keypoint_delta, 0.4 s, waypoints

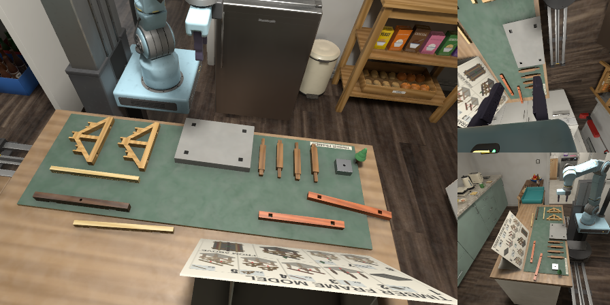R -42 384 601, 0 100 0, 9 0 100, 52. Camera 727, 3 80 60, 100 -4 0

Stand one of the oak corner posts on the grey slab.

R597583458527502543478495494
